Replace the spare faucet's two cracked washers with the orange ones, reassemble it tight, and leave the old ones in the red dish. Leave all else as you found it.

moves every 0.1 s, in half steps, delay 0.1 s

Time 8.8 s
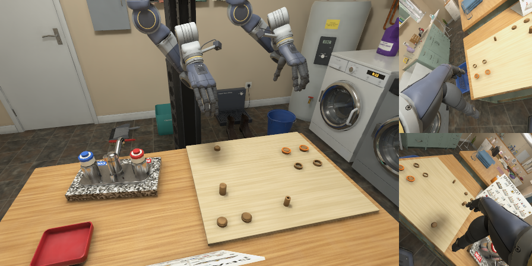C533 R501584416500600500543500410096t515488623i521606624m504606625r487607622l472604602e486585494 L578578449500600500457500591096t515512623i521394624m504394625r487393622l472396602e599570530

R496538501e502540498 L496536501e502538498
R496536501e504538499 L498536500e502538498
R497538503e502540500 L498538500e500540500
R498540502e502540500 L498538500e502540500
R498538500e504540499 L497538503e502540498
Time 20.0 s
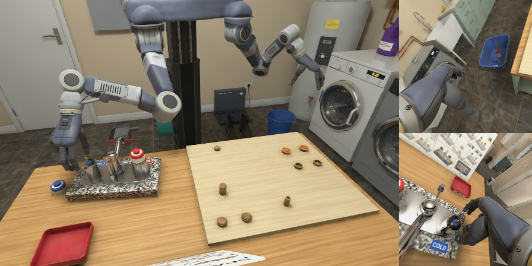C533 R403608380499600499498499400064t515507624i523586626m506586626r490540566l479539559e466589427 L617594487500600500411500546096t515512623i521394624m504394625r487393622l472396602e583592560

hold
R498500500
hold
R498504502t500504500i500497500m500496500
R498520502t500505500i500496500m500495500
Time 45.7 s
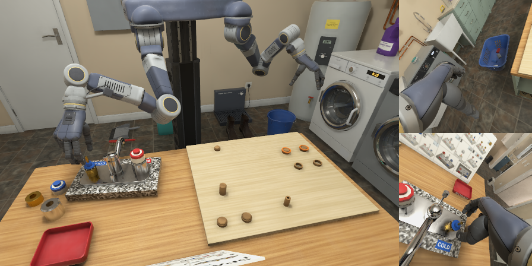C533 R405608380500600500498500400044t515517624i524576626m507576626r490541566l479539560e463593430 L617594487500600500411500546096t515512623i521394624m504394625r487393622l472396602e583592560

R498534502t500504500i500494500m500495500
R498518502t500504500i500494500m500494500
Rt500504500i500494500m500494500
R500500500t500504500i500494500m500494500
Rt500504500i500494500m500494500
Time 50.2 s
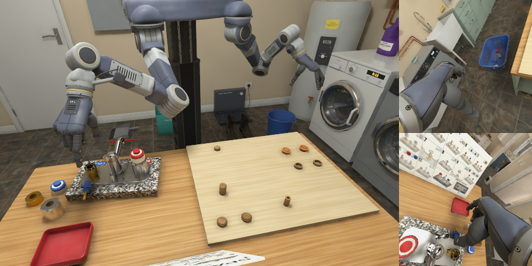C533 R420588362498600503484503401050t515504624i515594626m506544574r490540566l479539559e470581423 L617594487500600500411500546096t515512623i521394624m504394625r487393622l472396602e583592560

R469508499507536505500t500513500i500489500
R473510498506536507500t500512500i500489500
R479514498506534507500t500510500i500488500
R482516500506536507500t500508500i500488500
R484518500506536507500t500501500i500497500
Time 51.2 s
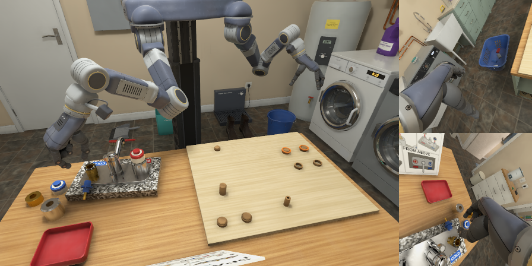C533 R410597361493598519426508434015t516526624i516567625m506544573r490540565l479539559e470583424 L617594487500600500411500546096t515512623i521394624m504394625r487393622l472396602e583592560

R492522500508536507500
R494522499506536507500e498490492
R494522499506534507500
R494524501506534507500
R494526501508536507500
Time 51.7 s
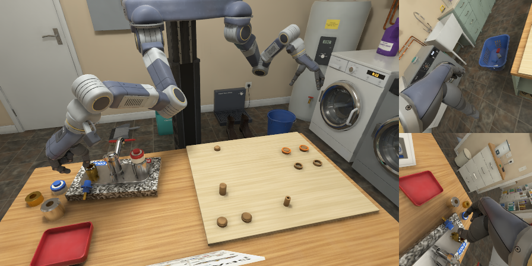C533 R408603361495596527407506463018t515523624i516570625m506544574r490540566l479539560e468581422 L617594487500600500411500546096t515512623i521394624m504394625r487393622l472396602e583592560

R494526499507536505500
R494528499505536505500
R496530501506536507500
R496532501506532507500
R498532500505528505500
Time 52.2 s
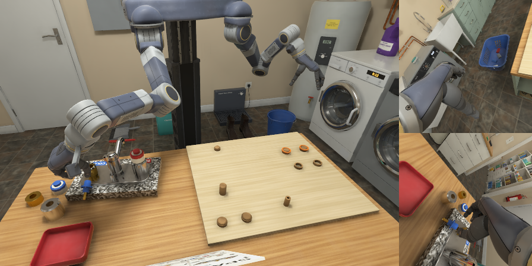C533 R407611361499594534400501495018t515523624i516570625m506544574r490540566l479539560e462577417 L617594487500600500411500546096t515512623i521394624m504394625r487393622l472396602e583592560

R498524500505520503500
R498510500502510500500
hold
R498498502498500500500
hold
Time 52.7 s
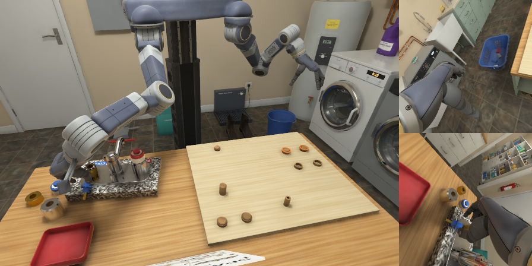C533 R407614361502594535400500505018t515523624i516570625m506544574r490540566l479539560e459575415 L617594487500600500411500546096t515512623i521394624m504394625r487393622l472396602e583592560

hold
R500508502500498500500
R498522502500496498500
R498530502500496498500
R498532502500494500500
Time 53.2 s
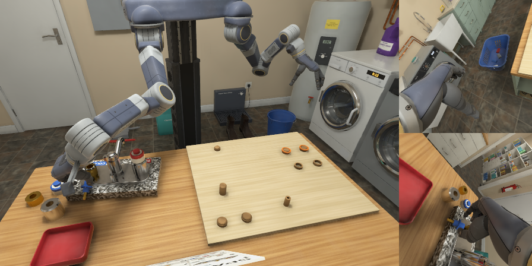C533 R407618361501594535400500503018t515523624i516570625m506544574r490540566l479539560e459577417 L617594487500600500411500546096t515512623i521394624m504394625r487393622l472396602e583592560

R498532502500494500500
R499530504500494500500
R499520504
R500508502
hold
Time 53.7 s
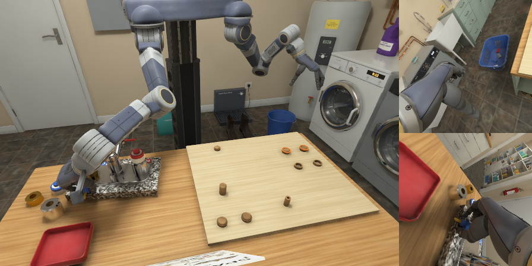C533 R407625361500594535400500499018t515523624i516570625m506544574r490540566l479539560e459580418 L617594487500600500411500546096t515512623i521394624m504394625r487393622l472396602e583592560

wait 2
Rt500504500i500496500
hold
Ri500496500
Rt500503500i500496500
Ri500496500
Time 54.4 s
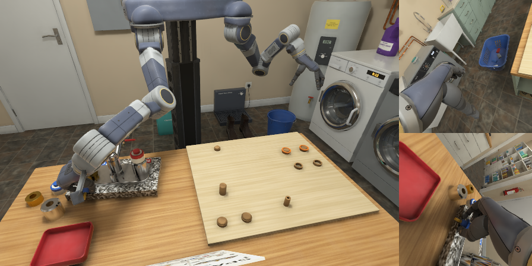C533 R407625361500594535400500499012t515527624i516565625m506544574r490540566l479539560e459580418 L617594487500600500411500546096t515512623i521394624m504394625r487393622l472396602e583592560

Rt500503500i500496500
Rt500503500i500496500
Rt499503500i500496500
Rt499503500i500495500
Rt500502500i500497499
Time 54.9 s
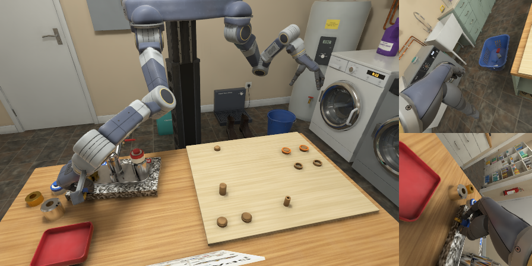C533 R407625361500594535400500499007t515530624i516561626m506544574r490540566l479539560e459580418 L617594487500600500411500546096t515512623i521394624m504394625r487393622l472396602e583592560

Rt501508498i501492497m500500498r500500498l500500498
Rt502514496i502487495m500500497r500500497l501500497
Rt502515495i502487495m500500497r500500497
Rt502516495i502486495m500500497r500500497l501501497
Rm500500497r500500497
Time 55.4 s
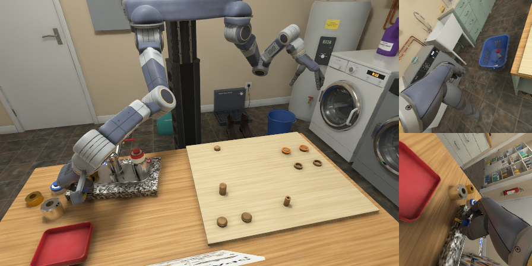C533 R407625361500594535400500499005t515532624i516559625m506544571r490540562l479539556e459580418 L617594487500600500411500546096t515512623i521394624m504394625r487393622l472396602e583592560

Rm500500497r500500497l500500498
Rm500500497r500500497l500500498
hold
Rm500500497r500501497l500501498
hold
R498488502m500500497l500501498
R498468502r499501499
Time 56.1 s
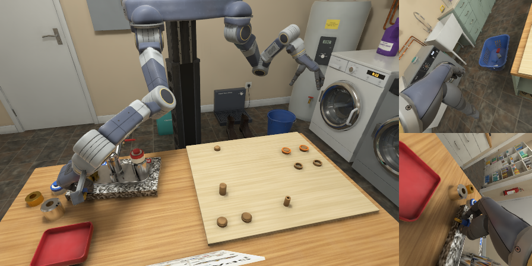C533 R407624361500594535400500499005t515532624i516559625m507544565r491541557l479541552e460580418 L617594487500600500411500546096t515512623i521394624m504394625r487393622l472396602e583592560

R502440502496496499500e520486496
R505416503491490496500m500501499r499502499l500501499
R513402503488484492500
R525400501486480491500
R541406499483478489500
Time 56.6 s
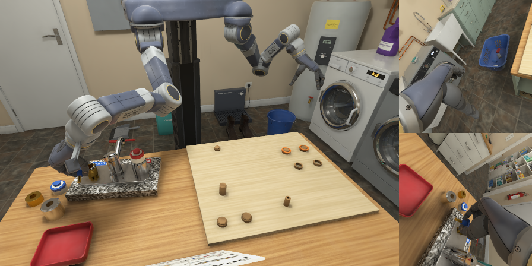C533 R410602361501596527401504488005t515532624i516559625m507545563r490543556l478542551e467577418 L617594487500600500411500546096t515512623i521394624m504394625r487393622l472396602e583592560

R555416498481476488500
R569434495479474488500e550484513
R579454495479474488500
R583472494480476486500
R583486494480476486500
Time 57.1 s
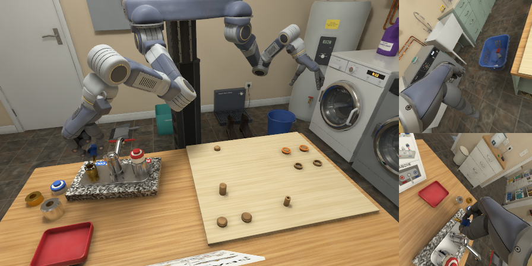C533 R430587359508599509408511463005t515532624i516559625m507545563r490543556l478542551e480574423 L617594487500600500411500546096t515512623i521394624m504394625r487393622l472396602e583592560

R582496492479474486500
R582502492479474488500
R582504492479474488500
R582508492479474486500
R580518492480474486500e528522545
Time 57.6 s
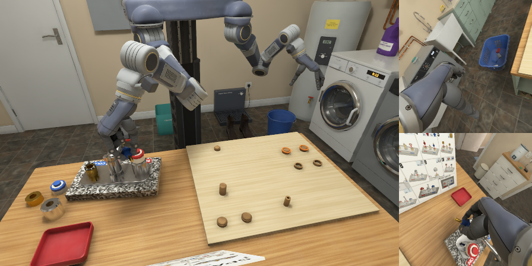C533 R453587355519598492421511440005t515532624i516559625m507545563r490543556l478542551e489580434 L617594487500600500411500546096t515512623i521394624m504394625r487393622l472396602e583592560

R578528493480474486500
R574544494479476486500
R568562493479476488500
R554578494479476488500
R540590497481476488500
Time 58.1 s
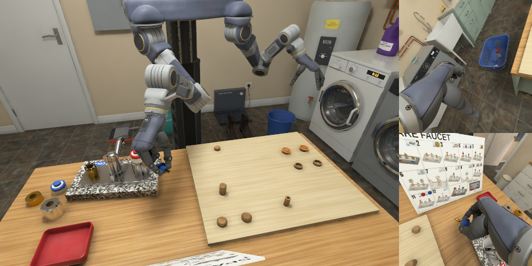C533 R474601353534592480439505421005t515532624i516559625m507545563r490543556l478542551e490592449 L617594487500600500411500546096t515512623i521394624m504394625r487393622l472396602e583592560

R524598499483480489500
R512600499486484491500
R502586500488488492500
R498564500
R497538503e492508512
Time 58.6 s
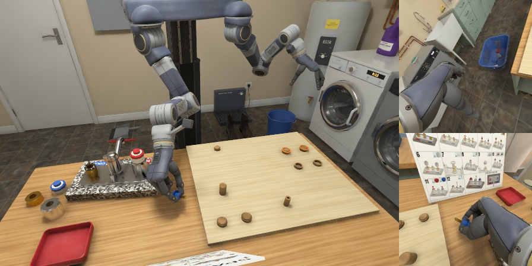C533 R478624352543587475450500413005t515532624i516559625m507545563r490543556l478542551e479605462 L617594487500600500411500546096t515512623i521394624m504394625r487393622l472396602e583592560

R498514502
hold
hold
R498500500
R498506500
R498512500
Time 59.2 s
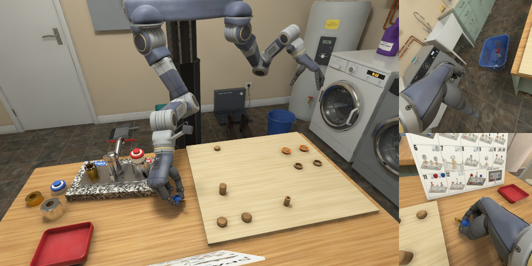C533 R478626352543587475450500413005t515532624i516559625m507545563r490543556l478542551e479605463 L617594487500600500411500546096t515512623i521394624m504394625r487393622l472396602e583592560

R498514500
R498514500
hold
hold
hold
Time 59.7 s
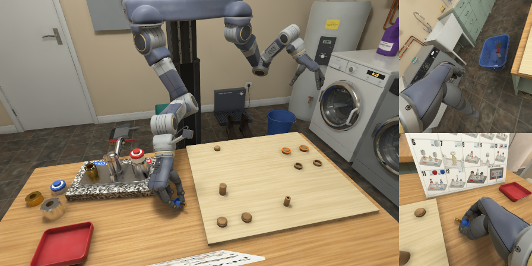C533 R478630352543587475450500413005t515532624i516559625m507545563r490543556l478542551e479605463 L617594487500600500411500546096t515512623i521394624m504394625r487393622l472396602e583592560

R498500502500498500500t501508498i501493498
Rt500501500i500499500
Rt500498500i500501500
R498498500500500502500t500497500i500502500
R500498500507500513500t500497500i500503500
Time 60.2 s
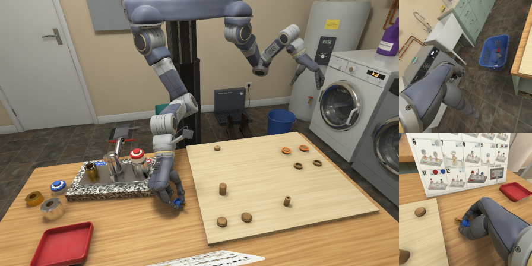C533 R478630352542587476451500413009t515529624i516561625m507545563r490543556l478542551e479605463 L617594487500600500411500546096t515512623i521394624m504394625r487393622l472396602e583592560

R504498499513500524500t500494500i499508500m500500502r500499502l500499501
R504498499517500531500t500496500m500501504r501497503l501497503
R503496497518500533500t500497500m500499504r500498506l500499504
R503496497517500531500i500502500m500498507r500499504l500499503
R504498499519500531500l501499506
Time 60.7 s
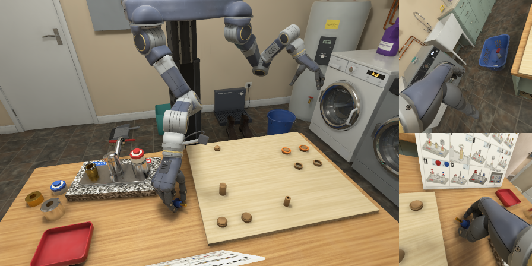C533 R479630352517598490451500413017t515524624i515569625m507544568r490540561l478540554e484600456 L617594487500600500411500546096t515512623i521394624m504394625r487393622l472396602e583592560

R504500499519500531500m499501504r500500502
R503500497517500531500m499500502r500500502
R504500499518498533500m500500502r500500502
R504498499518498533500m500500502r500500502
R506500499517500531500r500500502
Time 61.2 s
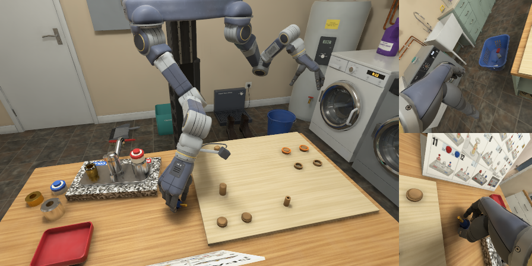C533 R479630352487599507452500412018t515524624i515570625m506543573r490540564l479539559e488593448 L617594487500600500411500546096t515512623i521394624m504394625r487393622l472396602e583592560

R503502497517500531500r500500502
R503502497517500531500
R504502499517500531500
R504502499517498531500
R502502500517498529500
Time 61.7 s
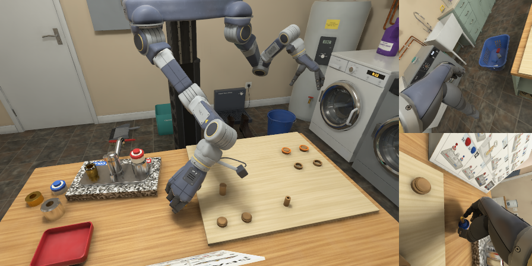C533 R480630352458588522452500412018t515524624i515570625m506544574r490540566l479539559e488585439 L617594487500600500411500546096t515512623i521394624m504394625r487393622l472396602e583592560

R500500500510500516500
R498500500503500505500
hold
hold
Rt500504500i500495500
hold
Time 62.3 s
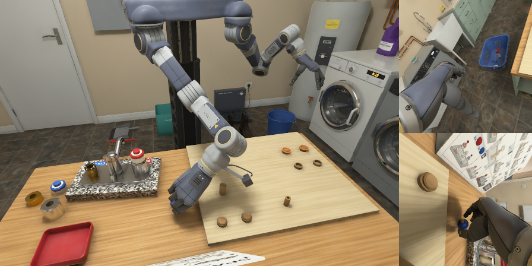C533 R480630352451583526452500412018t515524624i515570626m506544574r490540566l479539559e488582435 L617594488500600500411500546096t515512623i521394624m504394625r487393622l472396602e583592560

Rt500504500i500494500
Rt500504500i500494500
Rt500504500i500494500
Rt500504500i501494500
Rt500501500i500497500
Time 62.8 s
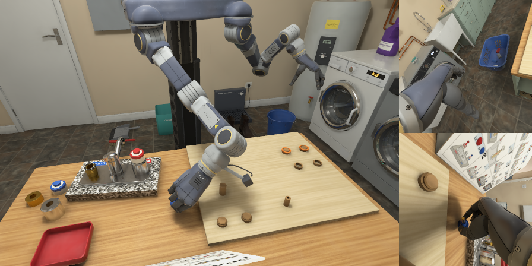C533 R480630352452583526452500412007t515530624i515561626m506544574r490540566l479539559e488582435 L617594487500600500411500546096t515512623i521394624m504394625r487393622l472396602e583592560

R498498502499500496500t501505499i501493498r500500499
R497494503493500487500t501511497i502488496m500500497r500500497l500500498
R493490504487500476500t502516495i503484494l501500497
R491488504485500469500m500500497r500500497e509528539
R491488504485500469500t502517495i503484494m500500497r500500497l501501497
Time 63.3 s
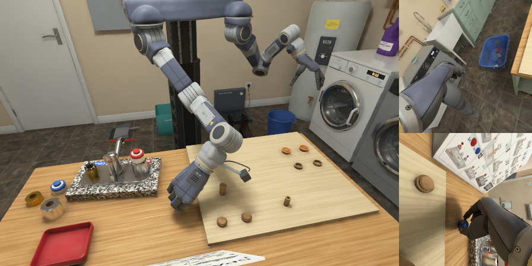C533 R480629352463590521452500412005t515531624i516559626m506544571r490540563l479539557e489587441 L617594487500600500411500546096t515512623i521394624m504394625r487393622l472396602e583592560

R493488504483500469500i502484494m500500497r500500497
R493490504483500469500m500500497r500500497l500500498
R491490504483500471500m500500497r500501497l500500498
R491490504485502471500
R493490504485502469500m500500497r500501498l500501498
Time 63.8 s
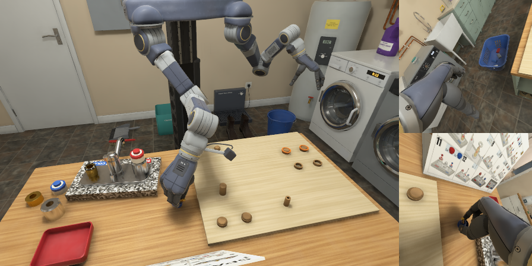C533 R479627352490599506453500412005t515531624i516558626m506544567r490540559l479540553e489593449 L617594487500600500411500546096t515512623i521394624m504394625r487393622l472396602e583592560

R493492504483500469500
R493494504483500469500m500500497r500501498
R493498504485500469500
R493500504485500471500m500501498r499501499l500501499
R493502504483500469500
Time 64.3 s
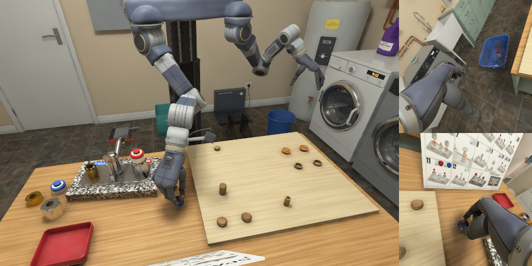C533 R479625352520598491452501412005t515531624i516558626m506544563r490542556l479541552e486599456 L617594487500600500411500546096t515512623i521394624m504394625r487393622l472396602e583592560

R493500504483500469500
R493500504485500469500
R492502502485500469500e484516522
R492502502485500471500e484516522
R497500503490500482500e489510513
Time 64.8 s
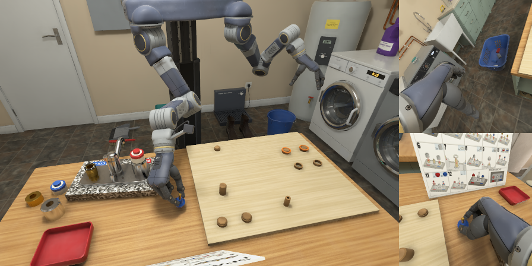C533 R479625352546585477453502412006t515531624i516558626m506545562r490542556l478541551e481604462 L617594487500600500411500546096t515512623i521394624m504394625r487393622l472396602e583592560

hold
hold
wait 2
R496500501
hold
R496500501
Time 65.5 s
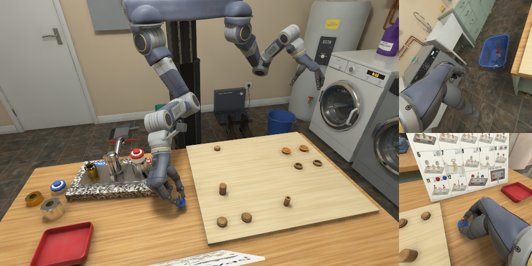C533 R479625352551582474453501412006t515531624i516558626m506545562r490542556l478541551e480604463 L617594487500600500411500546096t515512623i521394624m504394625r487393622l472396602e583592560

hold
hold
R498506500
R498512500
R498510502
hold
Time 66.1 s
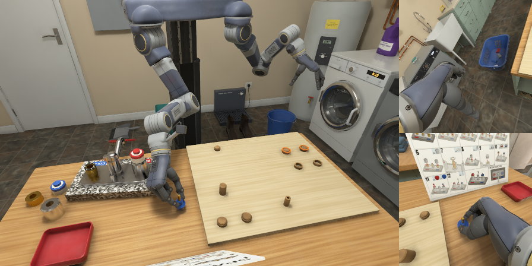C533 R479627352551582474453501412006t515531624i516558626m506545562r490542556l478541551e480605463 L617594487500600500411500546096t515512623i521394624m504394625r487393622l472396602e583592560

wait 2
Rt501509498i501492498
R498500500500498500500t500501500i500499500
Rt500498500i500501500
R498500500500500500500t500497500i500502500
Rt500497500i499504500
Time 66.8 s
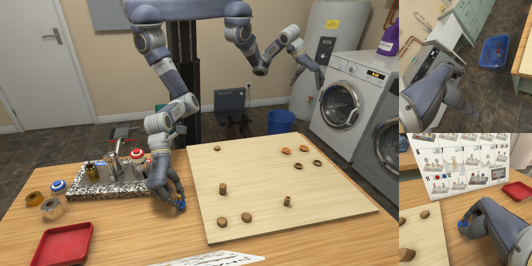C533 R479627352551582475454501411009t515529625i516560626m506545562r490542556l478541551e480605463 L617594487500600500411500546096t515512623i521394624m504394625r487393622l472396602e583592560

R496496501t500493500i499510500m500500502r500499502l500499501
R493480504t500486500i499516500m500497504r501497503l500499504
R489464507500500502500t500482500i500520500m500499505r500499506l500499503
R491460504505496513500t500488499i500514499m500499508r500500504l501499505
R494464501510490525500r500499503l501499504
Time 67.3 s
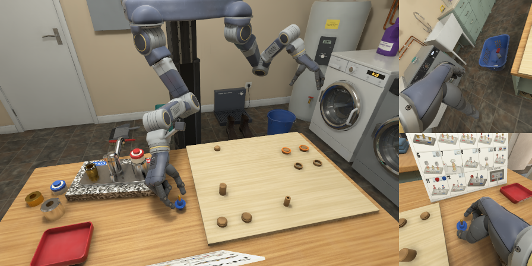C533 R477623353549583475453501412034t515512625i515580626m506544567r490540561l478540555e481604461 L617594487500600500411500546096t515512623i521394624m504394625r487393622l472396602e583592560

R498470500513488530500t500498500m500500505r500500502l501499504
R498476500513488530500m500500503r500500502l500500502
R498478500511488530500r500500502
R500476500511488530500r500500502l500500501
R500476500511488530500
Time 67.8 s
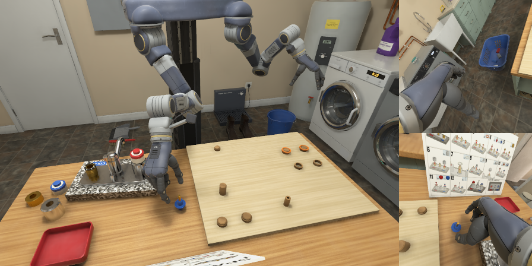C533 R476616353526596489464499407040t515509625i515584625m506543574r490540565l478539559e485598453 L617594487500600500411500546096t515512623i521394624m504394625r487393622l472396602e583592560

R498476500511488530500
R498476500510490528500
R496474499510492525500
R496484501505494515500
R498494500
